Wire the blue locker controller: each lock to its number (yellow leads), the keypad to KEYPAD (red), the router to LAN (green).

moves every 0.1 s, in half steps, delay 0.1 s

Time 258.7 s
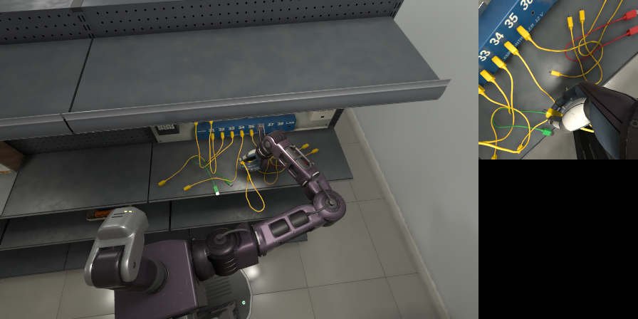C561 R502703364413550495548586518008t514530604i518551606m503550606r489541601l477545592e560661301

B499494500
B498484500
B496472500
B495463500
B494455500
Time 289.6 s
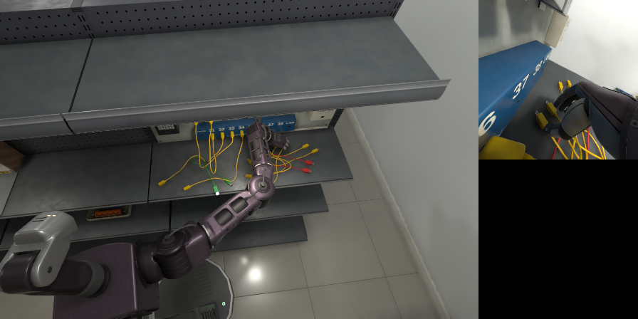C561 R543724399507596526600493497030t513518604i518560605m503561605r490561602l477563592e514677320

R498526514t500505499i500497499
R498526513t500499500i500499500m500501500
R500522509t500506499i500497500m500499500
R500518504t500498500i500501500
R499514503i500501500
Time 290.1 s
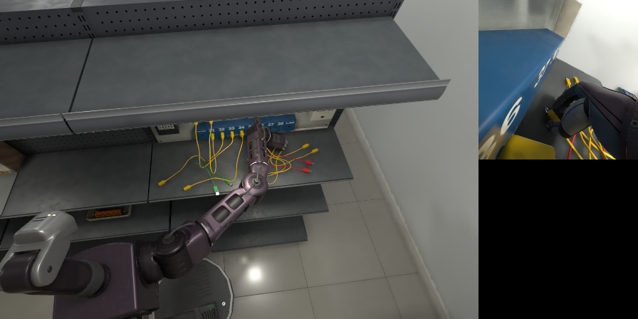C561 R543731403507596525600493497022t513523604i518557605m503559605r490559602l477561592e509681324

R500510500t500497501
R500508500m500501501
hold
Rm499502501r499501500
Rt500506500i500496500m499497501r500496500l500495500
R500508500
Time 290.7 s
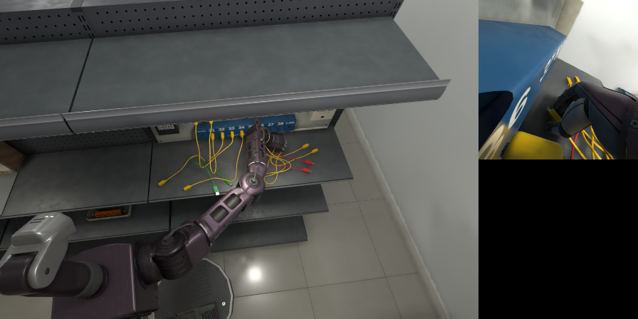C561 R543731403508596526600492497025t513520605i518558605m504557605r490558602l477561592e508681325

Ri500496500m500496501r500496500l500495500
Rt500505500i500496500m500496500r500496500l500495500
Rt500505500i500495500m500495500r500496500l500495500
Rt500500499i500499500m499495500r500496500l500495500
Rt500499500r500496500l501495500
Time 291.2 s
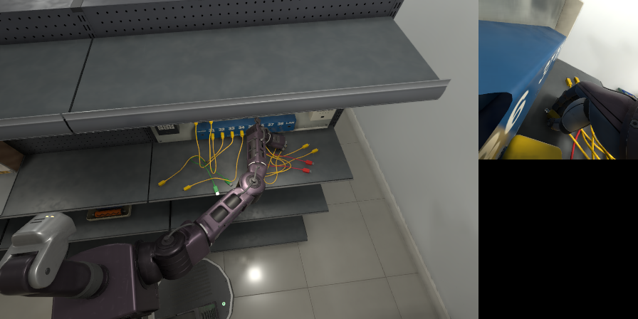C561 R543731403509596526600492497012t513527605i518553606m504551605r490551602l476552592e507681325

Rt500505499i500497499m499502500r500496500
Rt501513497i500494499m500501500
Rt501519494i499491498m500499499r500499501l500499500
Rt502519493i499489497m501495498
Ri499488495m501494497r500499501
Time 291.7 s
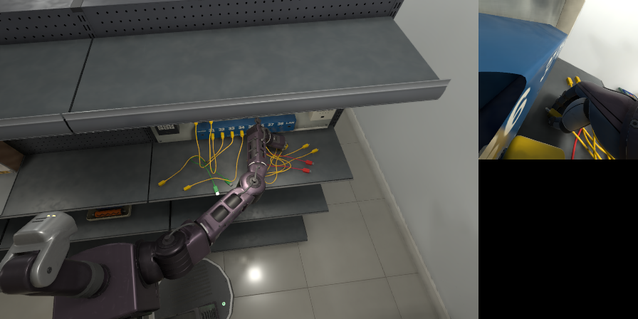C561 R544732403508596525600493497010t512530604i518553606m503551605r490547602l477548592e508681325

Rm501493497
Ri500488496m500493497
hold
hold
hold
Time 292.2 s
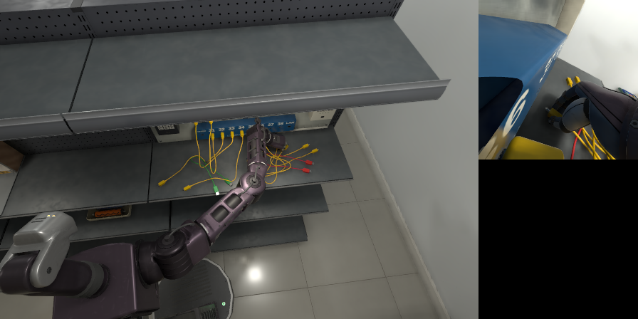C561 R544732403508596525600493497009t512530604i518552605m504551605r490547602l477548592e508681325

hold
R496498500t502519492i499487495
R496492500
R496482500
R497472495503500501500t502513496i499490497m500494498
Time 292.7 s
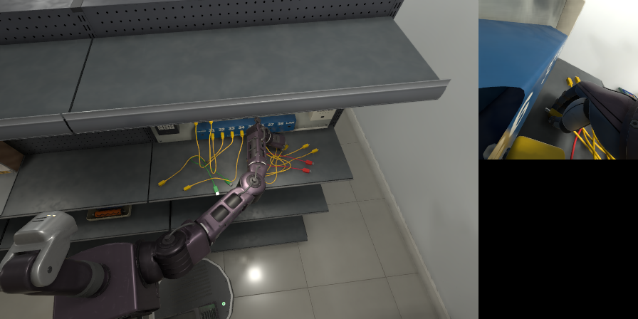C561 R543731404508596525600493497009t512530604i518552605m503551605r490547603l477548592e508681325

R500466482508494503500r500499499
R503466467514484506500i499491497
R504478451523470510500t502515495i499490497
R501490436527460517500t502518494
R492496423521458527500t502520492i499489496
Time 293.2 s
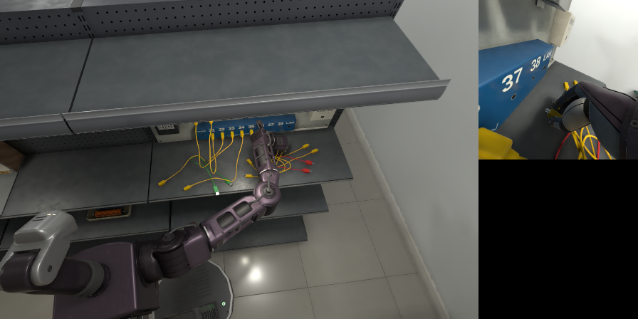C561 R544725397499593537599497510009t512529605i517552606m503550605r490546602l477548592e519676314

R484496418512462536500i500488496m501494497
R476488424497476547500i500487495
R474480437484490551500
R469470453473502552500t503521491m500494498r500499500l500499500
R465462464469510550500i499488496r500498499
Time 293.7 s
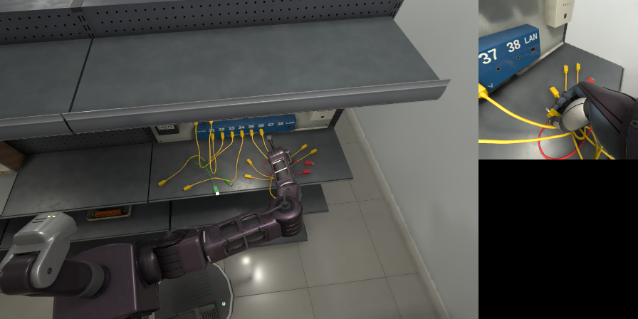C561 R538722380459585534590531530009t513530605i518551605m504551605r490547602l477548592e530655294

R459452474469516548500
R456444480471518544500
R460448487478514536500
R471458492485510523500
R482472496491506514500
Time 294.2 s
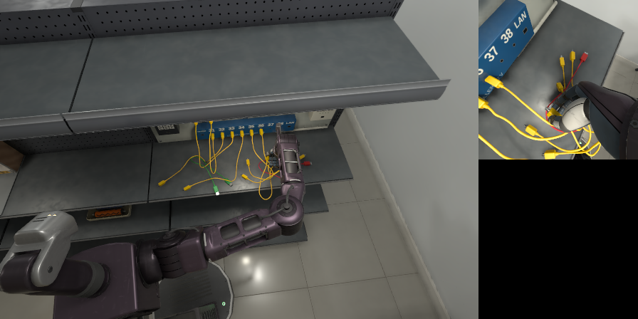C561 R528709374433571523574567506008t514531604i518553606m504551606r489546602l477547592e530655294

R487484498t501518493i499488496
R494492497t501520492i499486495
R497494495500500500500
hold
hold
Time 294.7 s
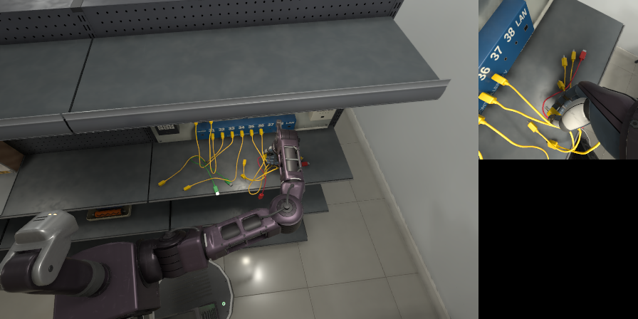C561 R526707374431569522572570503008t515532604i518553606m504551606r490545602l477546592e530655295

hold
B499497500
B498488500
B496476500
B494465499
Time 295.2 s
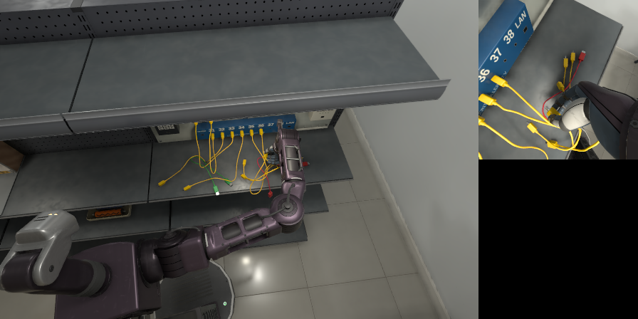C561 R530707375432570522572569504008t515532604i518553606m504552606r490545602l477546592e534656296

B492458499
B491453499
B492455500
R495496496 B493459500
B494468500
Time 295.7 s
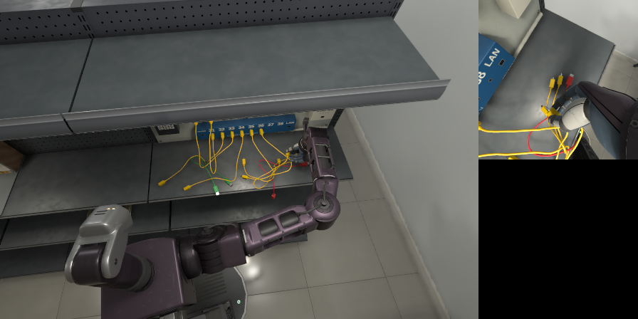C561 R555707377431569523571570504008t514531604i518553606m504552606r490545601l477546592e558655298

Rt500514495i499489497m500494498 B496480500
Rl500499500
hold
Rm500494497
hold
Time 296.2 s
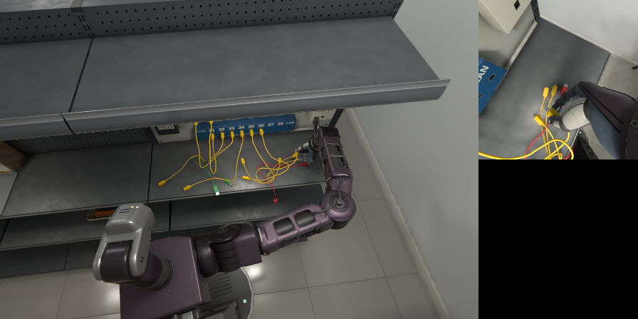C561 R559707377432570523572569504009t513530605i518553606m503551606r490545601l477546592e563655298

hold
hold
hold
hold
hold
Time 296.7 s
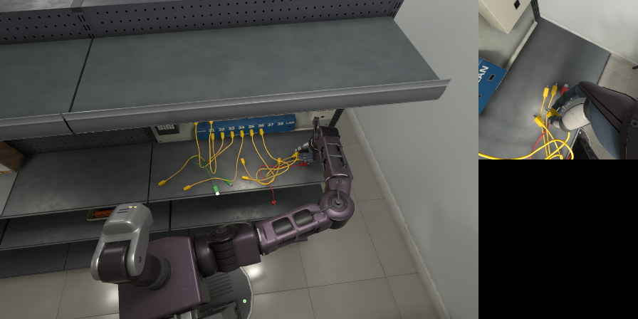C561 R560707377432569523572570504009t513530605i518553606m503551606r490545601l477546592e563655298

hold
hold
hold
R495498498
R492498497 B500498500
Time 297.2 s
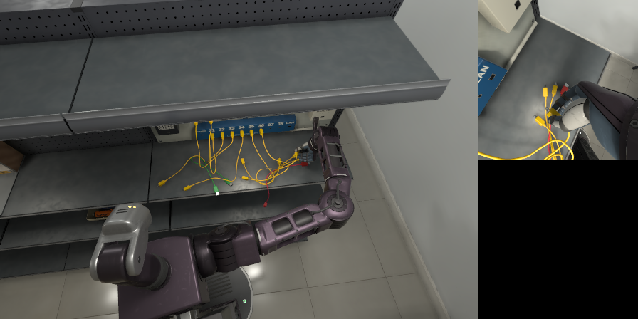C561 R560707377432569523572570504009t513530605i518553606m503551606r490545601l477546592e563655298

R490498498 B499497500
R490500498 B499495500
R487500498 B499494500
R483500498 B499493500
R481500499 B499492500
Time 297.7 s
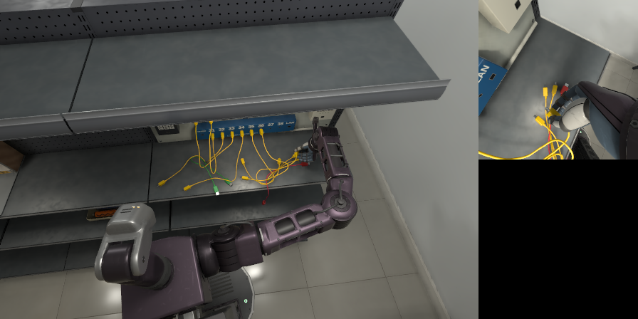C561 R560707377432569523572569504009t513530605i518553606m503551606r490545601l477546592e566655298

R478498496 B498491500
R476498497 B498490500
R473500496 B498489500
R471498497 B498488500
R471500497 B498487500
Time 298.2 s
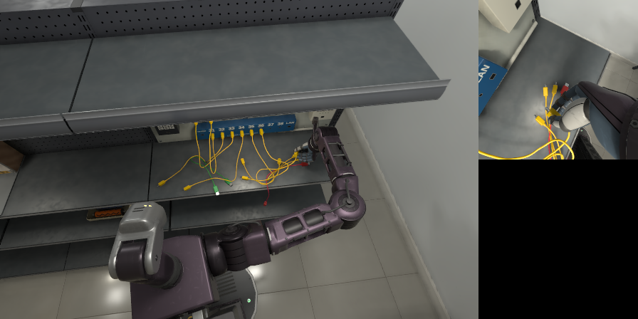C561 R560707377432569523572569504009t513530605i518553606m503551606r490545601l477546592e571654298

R469498496 B498486500
R468498494 B497485500
R466498495 B497484500
R466500495t501516494m500495498 B497484500
R462500497 B497484500
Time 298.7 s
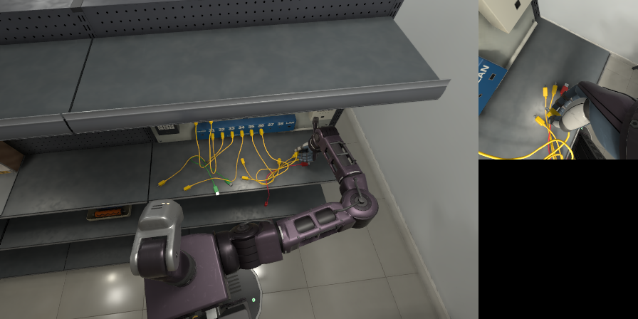C561 R560707377432569523572569504009t513530605i518553606m503551606r490545601l477546592e579653298

R461500498 B497484500
R460498496 B497483500
R461498495 B497483500
R463498494 B497483501
R461498495 B497483501
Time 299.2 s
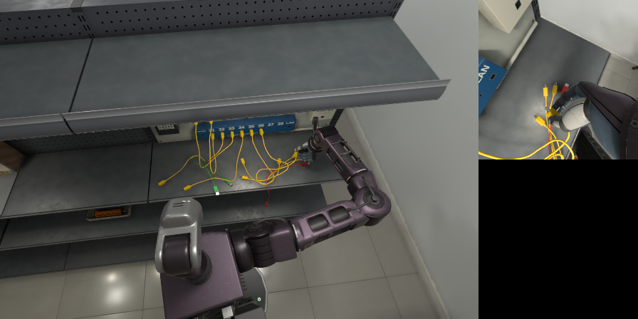C561 R560707377432569523572569504009t513530605i518553606m503551606r490545601l477546592e588654300

R461500495 B497483500
R461500495 B497483500
R461498495 B497483500
R464498496 B497484500
R466500495 B497485500
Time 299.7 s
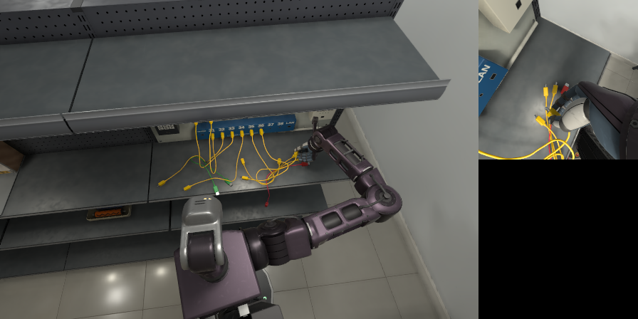C561 R560707377432569523572569504009t513530605i518553606m503551606r490545601l477546592e597656303

R466500495 B498485500
R467498497 B498485500
R470498498 B498486500
R471500497 B497488500
R473500496 B498489500
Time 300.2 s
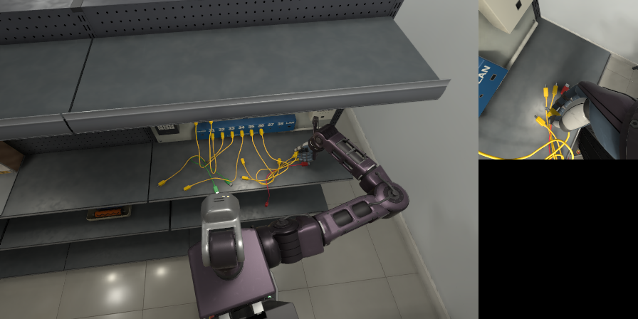C561 R560707378432569523572569504009t513530605i518553606m503551606r490545601l477546592e603659306

R473498496 B498489500
R476498497 B498490500
R479500499 B498491500
R483500498 B499493500
R485498497 B499494500
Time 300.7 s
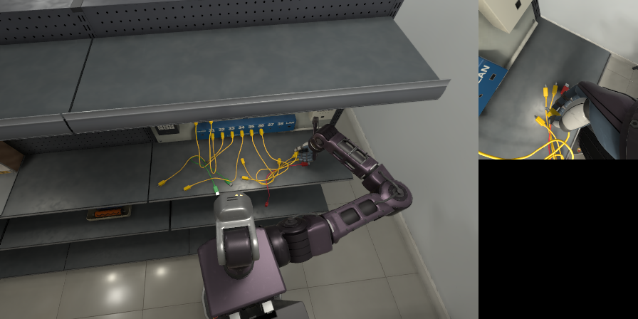C561 R560707378432569523572569504009t513530605i518553606m503551606r490545601l477546592e607661308

R486498498 B499495500
R488498499 B500496500
R493500499
B500499500
hold
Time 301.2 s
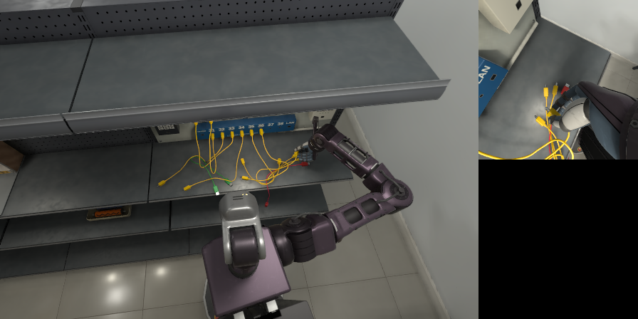C561 R560707378432569523572570504009t513530605i518553606m503551606r490545601l477546592e609662310

hold
hold
hold
hold
R489500501498496505500
R480502501498492514500
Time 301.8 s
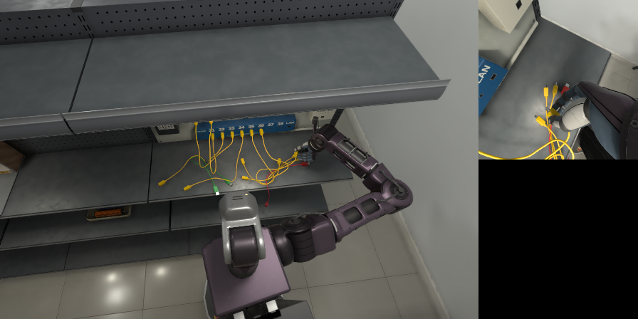C561 R560707378432569523572570504009t513530605i518553606m503551606r490545601l477546592e609662310

R464504505497488524500
R450506503494484532500
R430506500495486534500
R417502496495490530500
R412496487498500517500
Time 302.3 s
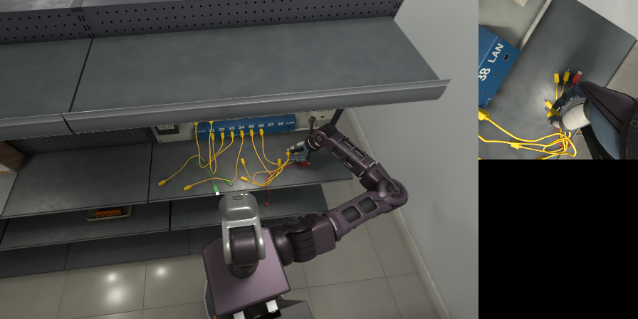C561 R548708378415552512553585508009t513530605i518553606m503551606r490545601l477546592e607668314

R415490483500508504500
R434488482503510496500
R454490486503508496500
R472494490503506496500e496498509
R485496492501504497500e498492505
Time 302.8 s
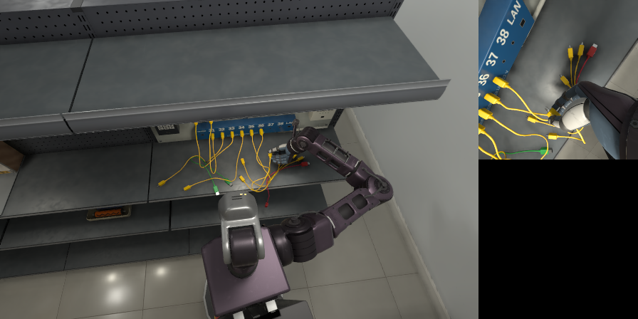C561 R532706375414549516551586506009t513530605i518553606m503551606r490545601l477546592e604673319

hold
R496500497
hold
hold
Rt500516494i499489496m501496499
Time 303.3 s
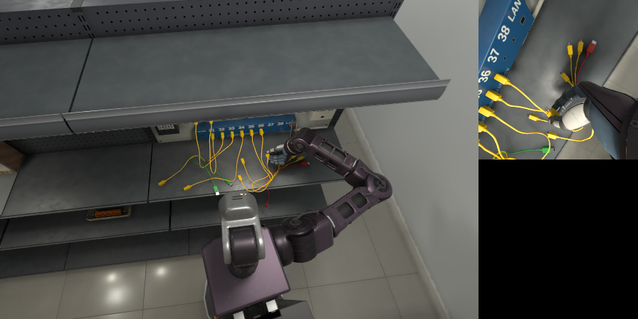C561 R530706374415550518552586505009t513530605i518553606m503551606r490545601l477546592e603672320

B500499500
B499492500
B496480500
B494467500
B492459500
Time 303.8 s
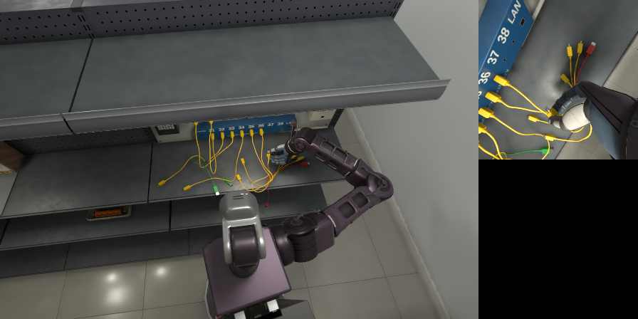C561 R532706375415550518552585505009t513531605i517553606m504552606r489545601l477546592e607672320

B493458500
B494464500
B496477500
hold
hold
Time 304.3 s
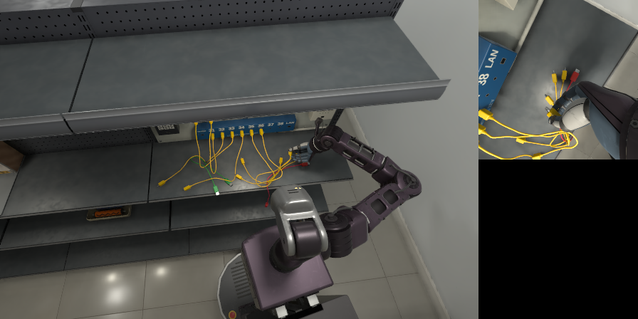C561 R555706377415550518551586505009t513531605i517553606m504552607r489545601l477546592e626672323

hold
hold
hold
hold
hold
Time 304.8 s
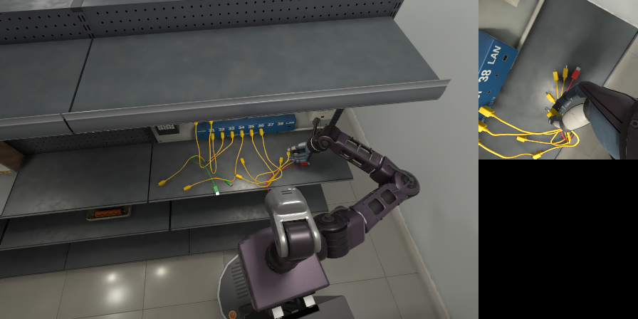C561 R552706377415550518552586505009t513531605i517553606m504552607r489545601l477546592e626672322

hold
hold
hold
hold
R495500507496498509500
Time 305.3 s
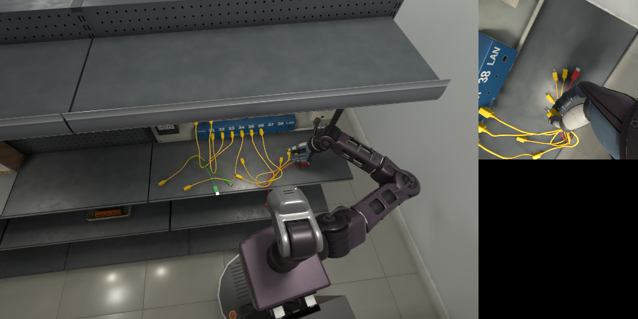C561 R552706377415550518552586505009t513531605i517553606m504552607r489545601l477546592e626672322

R487504518490494521500
R474512532488494538500
R464522539489496548500t502517494m500495498
R458530545494498557500t502519492i500488496m500494497
R458534545497502560500t502521491i500487496m500493497
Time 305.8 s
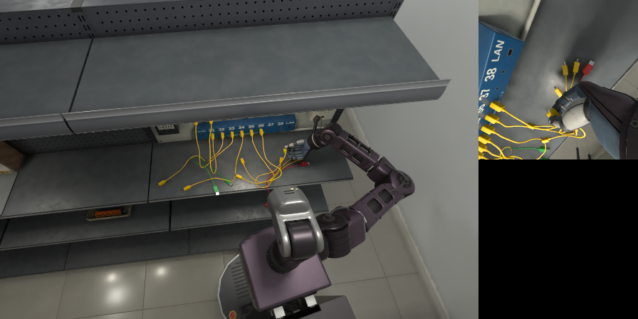C561 R547708383404526511526597499009t513531605i517553606m504552606r489545601l477546592e622679325

R460534541500506552500t502522491i500486495
R464530535501508540500t502521491
R474518527502506526500m500492496
R483512520501504515500
R490506512501502506500t501515494i499489496m500494497
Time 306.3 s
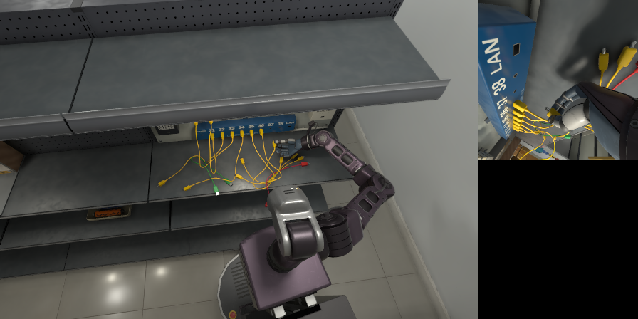C561 R539714392401491514491600498008t513531604i518553606m504551606r489545601l477546592e617691326

R493502508
Ri499489497
R496500502
hold
hold
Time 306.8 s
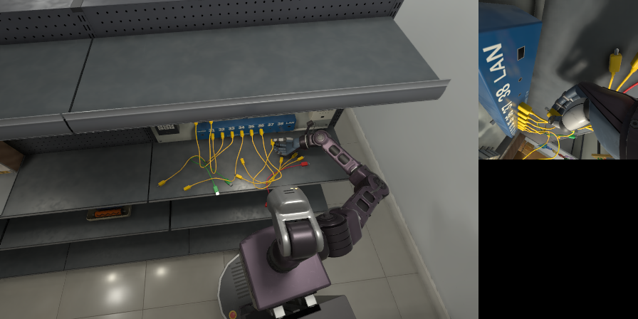C561 R538715395402488515488599499009t513530605i518552606m503551606r490545601l477546592e615693328

R499498498
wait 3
R498498514512502501500
R500496531522504504500
R498498539524506503500
R497500538519504501500
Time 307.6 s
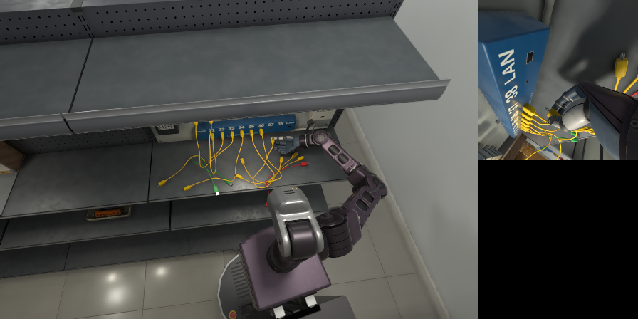C561 R538714398402486515487599506009t513530605i518552606m503551606r490545601l477546592e613694328

R497498533512504501500
R496498527505502502500
R496498518
R497498511
R497498506
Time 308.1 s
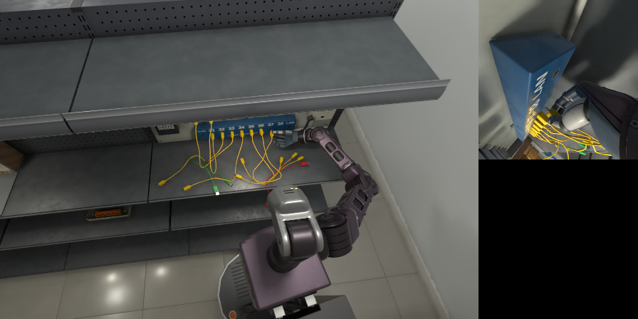C561 R537714406403483516486598516009t513530605i518552606m503551606r490545601l477546592e609697331

R497500506
hold
R497498504
R497498504
R498498505
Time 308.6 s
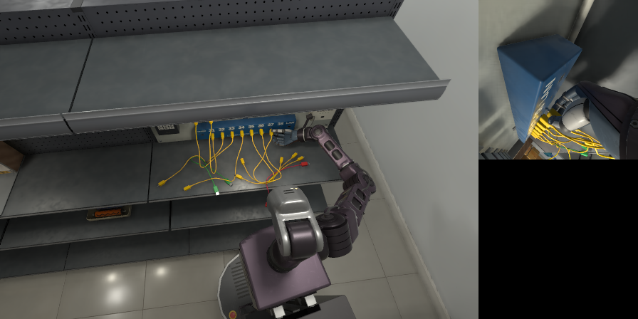C561 R537714408403483516486598516009t513530605i518552606m503551606r490545601l477546592e607697333

R498498505t502518494i500488496
R498498505t502520492i500487495m500493497
Rt503522491i499486494
Ri499486495
hold
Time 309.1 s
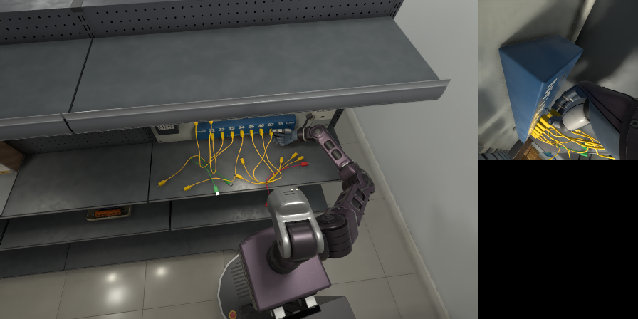C561 R537714408403483516486598516009t512530605i518552606m503551606r489545601l477546592e606697333

R498498505
hold
R497498506t505531484i499481492m501490495r501498499
R497496511t506536479i499478490m501488494r501497499
R496496513
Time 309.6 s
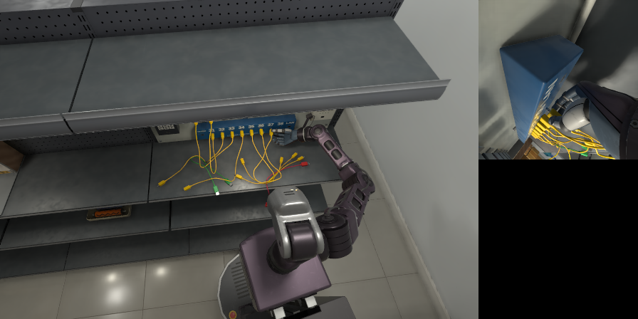C561 R537714408403483516486598516008t512531604i517552606m503551606r490545601l477546592e606697333

R495494516
Ri500477490
hold
hold
R498496517
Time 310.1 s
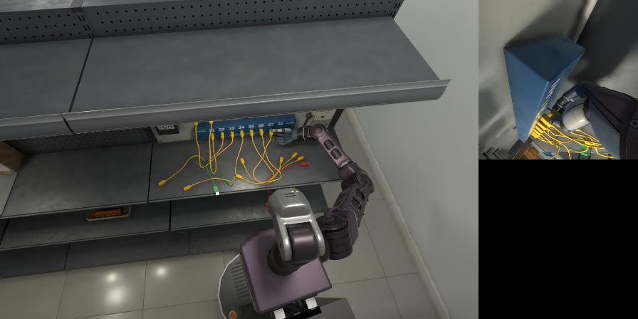C561 R537714408403484515486598515008t512531604i516552606m502551606r490545602l477546592e605697334

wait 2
R497496511
R497498504
R497496504
R496494505
R498494505
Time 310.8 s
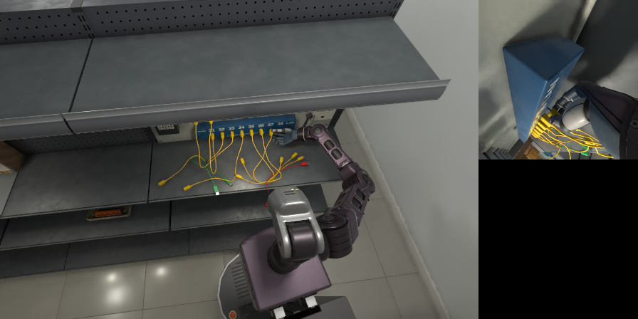C561 R537714408403483516486598515008t512532604i516552606m502551605r490545601l477546592e606697333

R501496506
R504498507
R504500507
R504504507
R502504508
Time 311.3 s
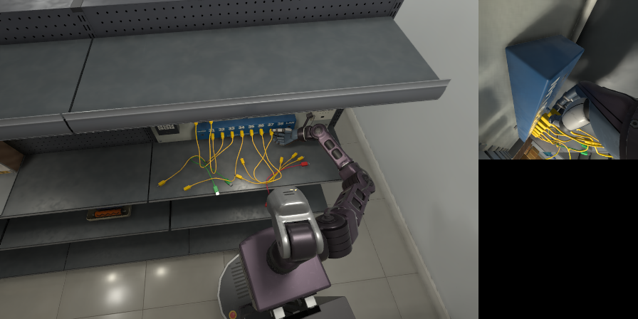C561 R537713408403483515486598516008t513531604i516553606m503551605r490545601l477546592e606697333

R499504507
R497504506
R495504507
R494502505
R497498506
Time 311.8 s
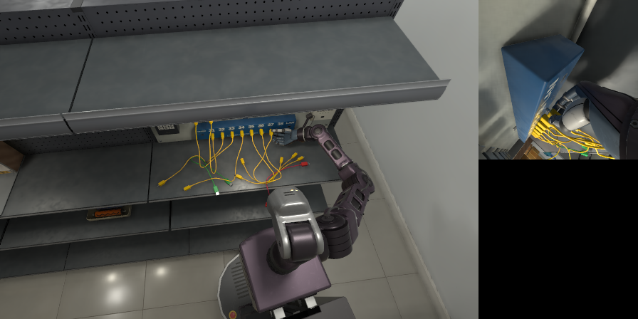C561 R537714408403483516486598516008t513531604i516552606m503551605r490545601l477546592e606697333

R498496505
hold
hold
hold
R502496508
R501496511
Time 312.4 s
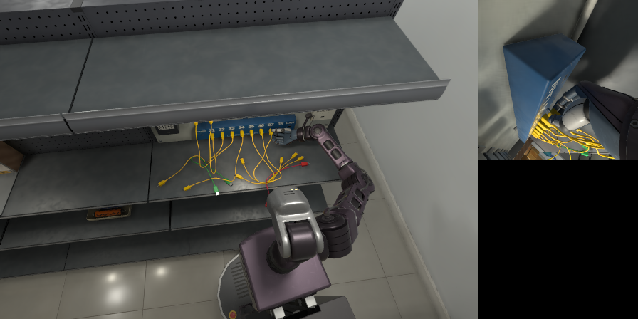C561 R537714408403483516486598515007t513532604i516553606m503551605r490545601l477546592e606697334

R503494514
R502494517
hold
R503496510
hold
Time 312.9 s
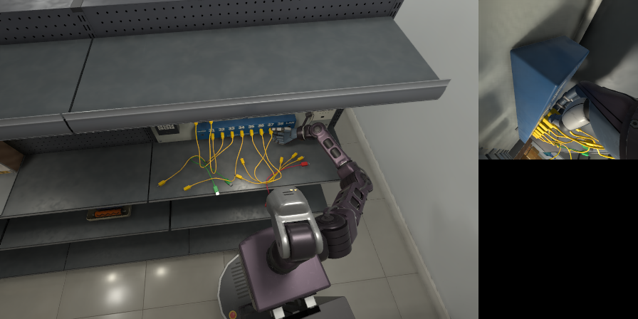C561 R537714409403484515486598515007t514532604i516553606m503551605r490544601l477546592e605697335

hold
R504496512
R506496515
R507498517
R507498519
hold
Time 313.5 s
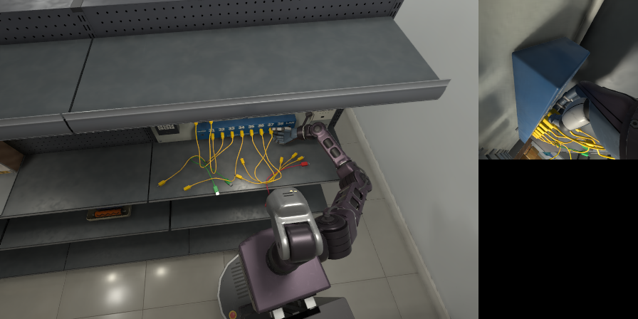C561 R537714410402484515486598515007t514532604i516553606m502550605r490544600l477546592e604697335

hold
R507496514
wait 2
R509496518
R510496520
hold
R510498520
hold
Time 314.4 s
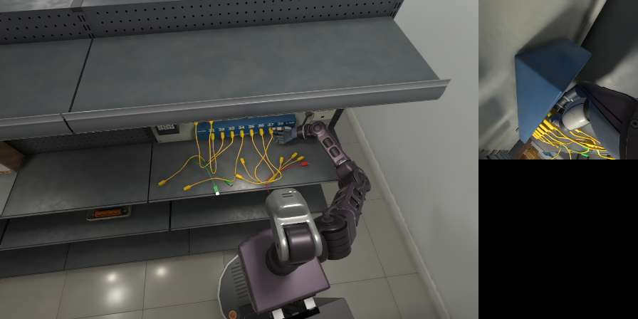C561 R537714410402484514486598515007t514532604i516553606m502551605r490544600l477546592e604697336

hold
R506498512
R504498507
R501498502t503525487i501482493m501492497r500502501l499503501
R499498498t500506497i501494497m501501499r500506501l499509501
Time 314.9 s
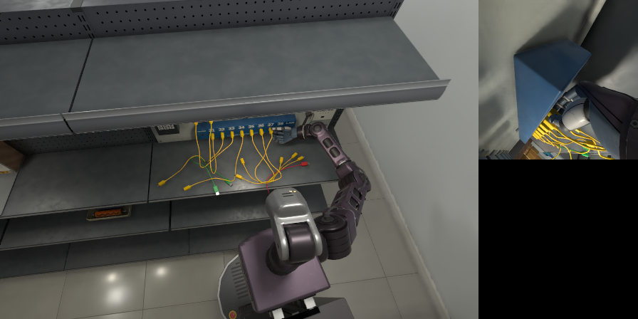C561 R537714410402483515486598515007t513532604i516553606m502551605r490544601l477546592e604697335

R501498497t499490500i501504499m500507500r500511501l500512500
Rt499488501i501505499m501507500r500510501
R501498497t499487500m501507500r500511501l501507499
Rt500494501i502503500m500503500r500506501
Rt500499500m500501500
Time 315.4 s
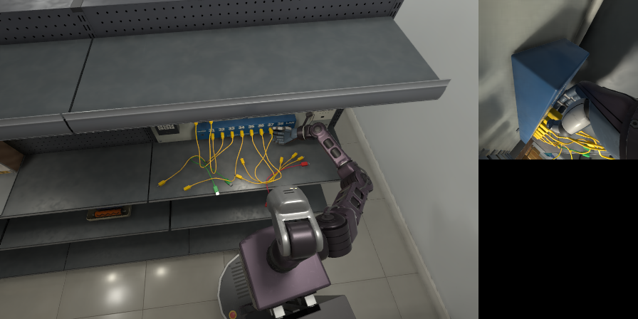C561 R537714410403483516486598516026t513520604i517558605m504559605r490557602l477559592e605697334

R499500498i501502500m500499500
R508502494
R518502491
R530504480
R537504472502498499500t500498500i500501500m500502500r500502500l500503500
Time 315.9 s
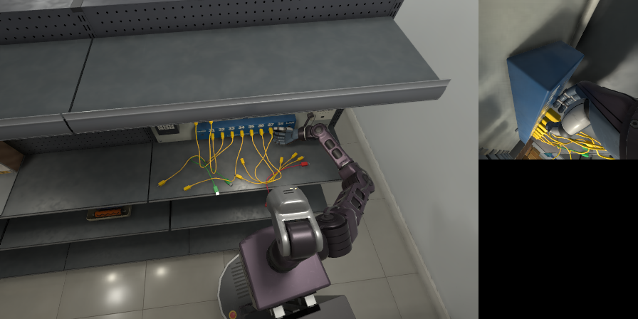C561 R540714409403483516486598516026t513520605i518560605m504558605r490559603l477560591e608697332

R541504465509494491500i499501500
R537504467515488481500t500498500
R533504472524480472500m500501500
R530504475531472464500
R527502479533468460500
